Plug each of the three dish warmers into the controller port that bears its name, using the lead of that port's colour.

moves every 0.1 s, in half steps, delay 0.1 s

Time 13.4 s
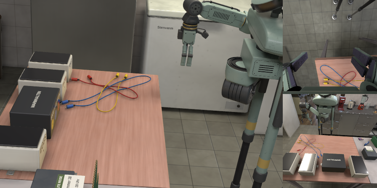C527 R566676685500600500495500400120e652642697

hold
E507497
E523492
E535487
E533488
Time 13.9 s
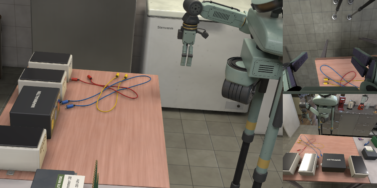C527 R566676685500600500495500400120e652642697

hold
hold
hold
hold
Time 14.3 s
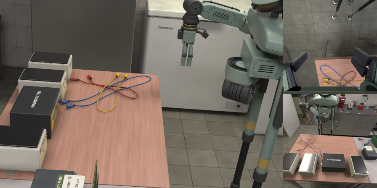C527 R566676685500600500495500400120e652642697

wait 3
Re494512508
Re488526516
hold
hold
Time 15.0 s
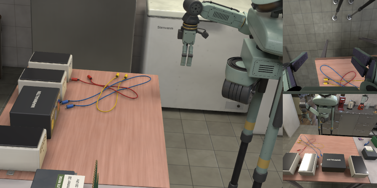C527 R566676685500600500495500400120e651644699

hold
hold
B503501501
B514506503
B528513505
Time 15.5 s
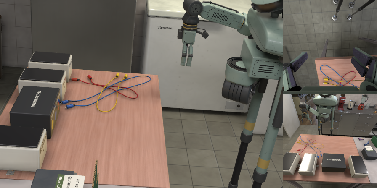C527 R566676685500600500495500400120e650645699

B541519508
B546522509
B543521508
B532515506
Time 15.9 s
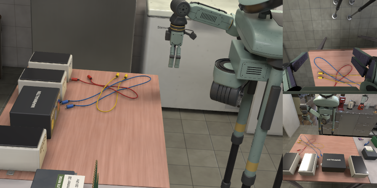C527 R549676676500600500497500400120e634645692

B517508504
hold
hold
hold
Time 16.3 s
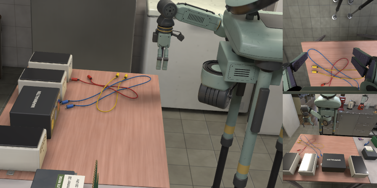C527 R539677671500600500498500400120e623645688

hold
hold
hold
R490502504500510500460
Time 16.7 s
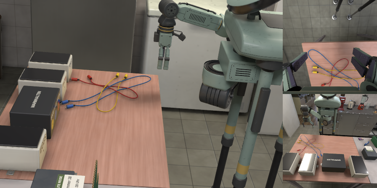C527 R540676671500600500498500400120e624645688

R478506510500522500460
R464512517500536500460
R450514525500552500460e462484507
R435518529500564500460e448488513
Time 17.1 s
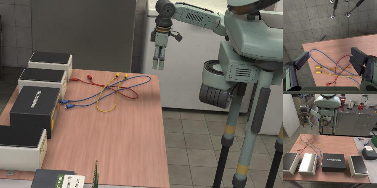C527 R536678673500600500483500401109e621642689

R427520533500572500460e440492515
R425522535502574502460e434506519
R425520533502574502460e436504515
R425520533502574502460e438496509
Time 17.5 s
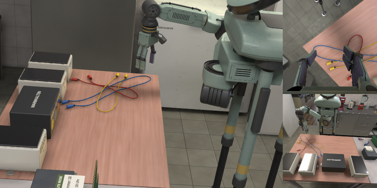C527 R521682680500600500438500422074e608641692

R427520535502576500464e434508513
R425522535500576500500e432512511
R427522533500572502500
R431520531502568502500
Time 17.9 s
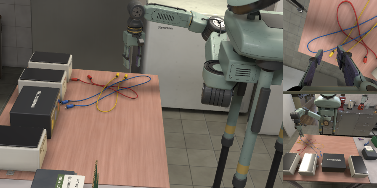C527 R506686687501600499406501465037e594642694

R440516527502562502500
R456512519502546502500
R470508513502530502500e476492496
hold
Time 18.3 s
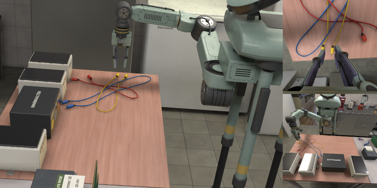C527 R493690692500600500400500509028e583642694

R496500502
R500500500500500500500
hold
hold
R500514500
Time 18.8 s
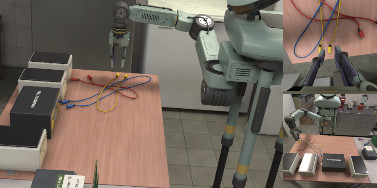C527 R492690693500600500401500515028e581641693

R500532500
R500548500
R500552498
R500548500
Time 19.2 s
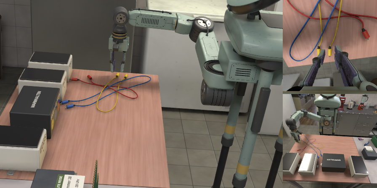C527 R492697693500600500401500515028e581644694

R500538500e504512504
R500518500
hold
hold
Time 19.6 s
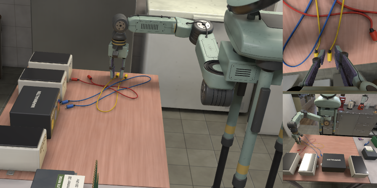C527 R491704693500600500401500515028e582647695

R500500500500500500472
hold
hold
hold
hold
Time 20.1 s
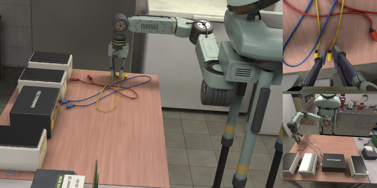C527 R491704693500600500401500515017e582647695

hold
hold
hold
hold
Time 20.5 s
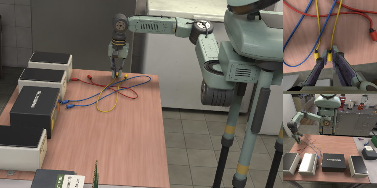C527 R491704693500600500401500515013e582647695

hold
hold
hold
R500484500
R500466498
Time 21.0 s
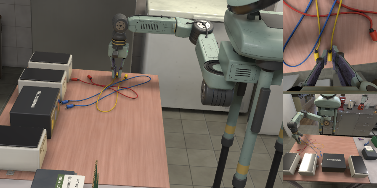C527 R491704693500600500401500515012e582647695

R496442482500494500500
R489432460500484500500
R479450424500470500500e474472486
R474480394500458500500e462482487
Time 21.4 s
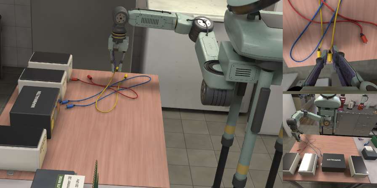C527 R490693689500600500400500509014e580643694

R470498379500452500500e450494489
R470502377500450500500e442500487
R468500373498450500500e434500483
R468500375498452500500e430500479
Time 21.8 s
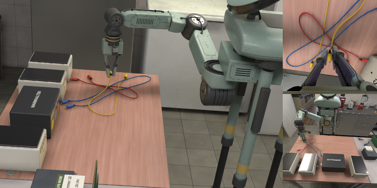C527 R485691665500600501403500477013e571640691

R468500377500452500500e424500473
R470502375500450500500e421502467
R470500379498450500500e421502463
R468500379498452500500e419504457
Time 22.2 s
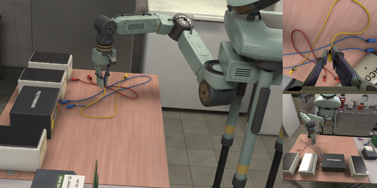C527 R478691639500600501417501444012e555640685

R468500377498452500500e415504447
R470500377500452500500e417506441
R470500377500452502500e419506435
R468500375498450502500e421508427
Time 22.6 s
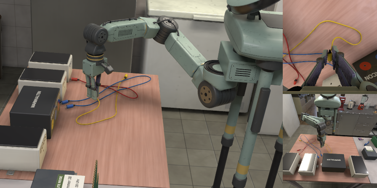C527 R472691613501600500442501418012e537641674

R468500375498450502500e425508419
R468500379498452502500e429510413
R468502381500454502500e436510409
R468504391500458500500e444512409
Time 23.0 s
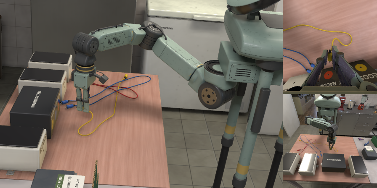C527 R465691587500600500475500403012e521642657

R463510417498468500500e457516425
R461516449498478502500
R462520475498488502500
R466518489500496502500
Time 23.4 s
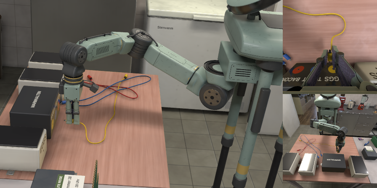C527 R458693569501600500500500400012e511645640

R480512498
hold
hold
hold
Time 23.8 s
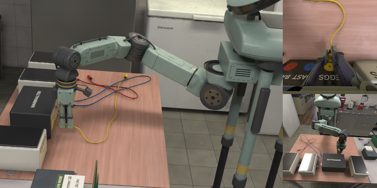C527 R453695567500600500502500400012e509648637

hold
hold
R498498500
R494498498
R490498498
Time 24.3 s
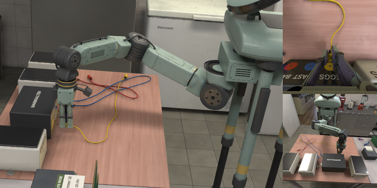C527 R453695567500600500501500400012e509648637

R488500500
R488500500
R490500500
R490500500
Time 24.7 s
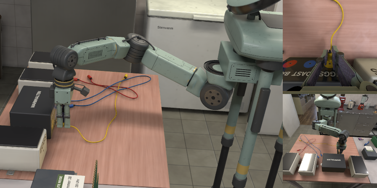C527 R451695567500600500501500400012e508648636

R490500500
R490500500
R490500500500500502500
R488502500
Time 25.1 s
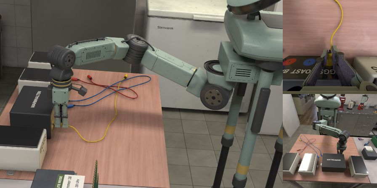C527 R449695567500600500502500400012e508648634

R484502502500500504500
R480502502
R478500500500500506500
R476500500498500508500
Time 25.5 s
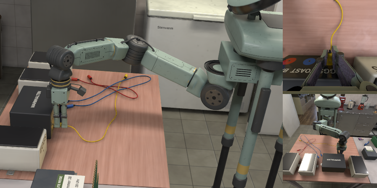C527 R448695567501600501502501400012e507649633

R474500500
R472500500
Re502490498
hold
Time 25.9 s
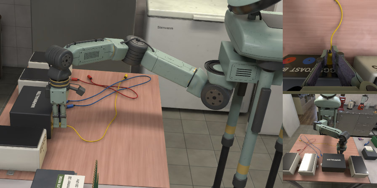C527 R447695567501600500502500400012e507649632

hold
hold
R490500500500500506500
R502500500500500504500
R504498500498500502500
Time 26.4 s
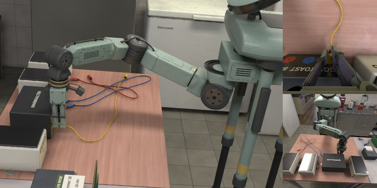C527 R447695567501600501502501400012e507648632

R504498500
hold
hold
R502498500500500498516
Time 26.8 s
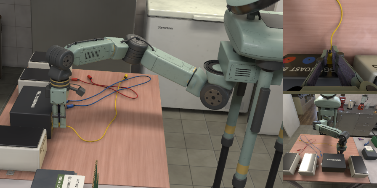C527 R447695567499600500502500400012e507648634

hold
hold
R500498500
R500496500
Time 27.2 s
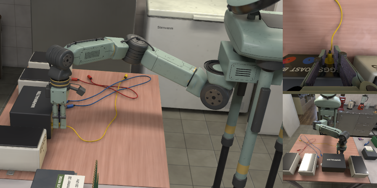C527 R448695567500600500502500400027e508648633

R502494500
R512484500
R522474504
R532468529500490500500
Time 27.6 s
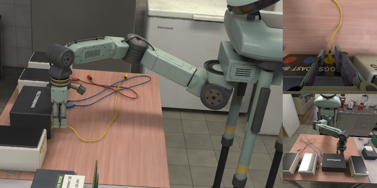C527 R449692567500600500502500400028e508647634

R533470557500480500500e527482558
R528482593500468500500e537490581
R522496616500460500500e542504595
R514504632500454498500e546516597
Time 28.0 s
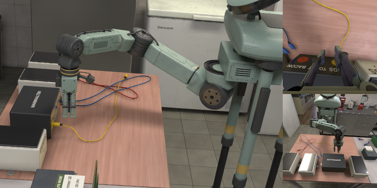C527 R455687578499600500515500401028e513644645

R504506632500454498500e545520583
R490508624502460498500e537520563
R476510610502466498500e525520542
R473508580500476500500e514514524
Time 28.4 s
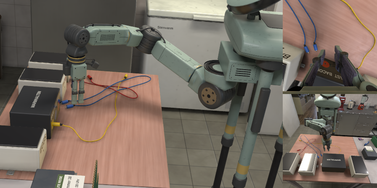C527 R456689605500600500545500411028e523648663

R477506550500486500500
R488504522
R496502506
hold
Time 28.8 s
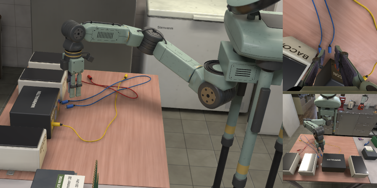C527 R451690617500600499556499417028e524651666

hold
R500514498
R500532498
R500548500
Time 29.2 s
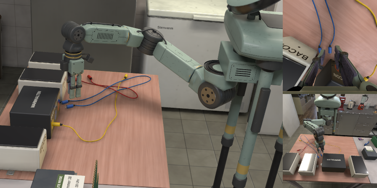C527 R451692617500600500556500417028e524651666

R500554500
R498548498e500516506
R498536500e500510504
R500518500
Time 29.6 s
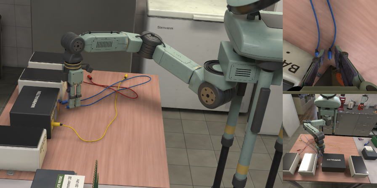C527 R451702617500600500556500417028e524656668

hold
hold
R500498500500500500472
hold
R500500500
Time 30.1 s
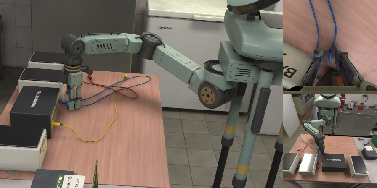C527 R451704617500600500556500417028e524657669

hold
hold
hold
hold
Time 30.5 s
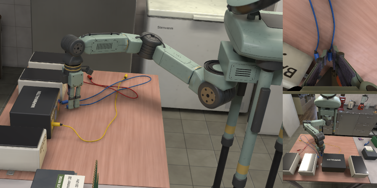C527 R451704617500600500556500417013e524657669

hold
hold
hold
hold
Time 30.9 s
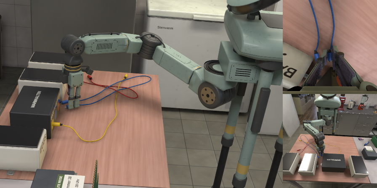C527 R451704617500600500556500417012e524657669

R504486500
R510468498
R518444488500506500500
R525434470500516500500
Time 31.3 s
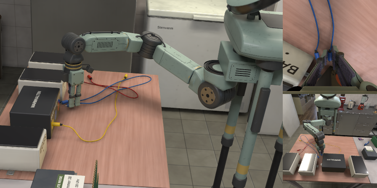C527 R452701617500600500556500417012e525656669

R523450432500532500500e489460470
R520474398502550500500e475464452
R516494382502558500500e465474441
R510504390500554500500e465486441
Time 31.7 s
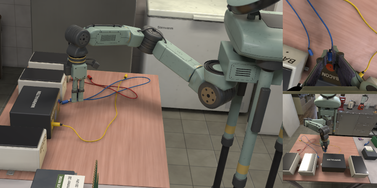C527 R457690604500600500536501407012e522648663

R495510414498544500500e469492445
R481518442498530500500e475500456
R473520468498516500500
R472518486498508500500
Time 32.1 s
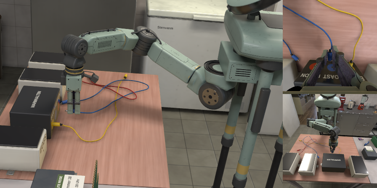C527 R456692585500600501504501400012e516646651

R482510496
R494504500500500502500
hold
hold
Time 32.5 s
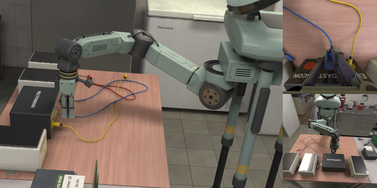C527 R452695583500600500501500400012e514648648

hold
R496500500
R492502500
R490502500
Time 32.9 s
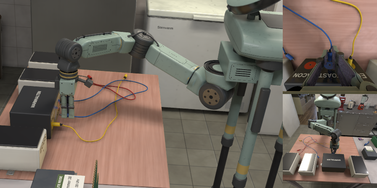C527 R452695583500600500501500400012e514648648

R490500500
R490500500
R490500500
R490500500
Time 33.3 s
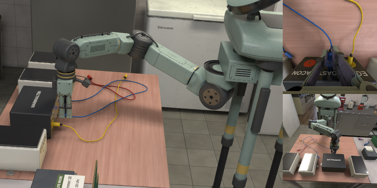C527 R450695583500600500501500400012e513648647

R490500500
R490500500500500502500
R488500500
R486500500
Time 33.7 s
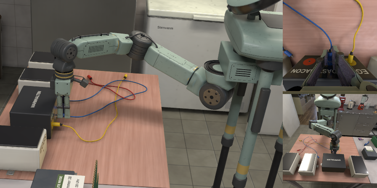C527 R448695583500600500501500400012e512649645

R484500500500500504500
R482500500500500506500
R478500500
R476500500
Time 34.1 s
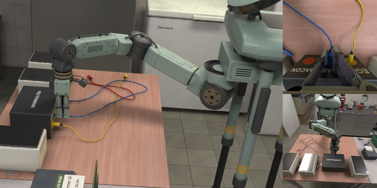C527 R448695583501600501502501400012e511649645

R474500500498502508500
hold
R480500500
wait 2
R492500500500500506500
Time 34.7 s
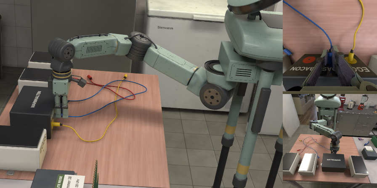C527 R447695583501600500501500400012e511649644

R502500500500500502500e506492508
R504500500
hold
hold
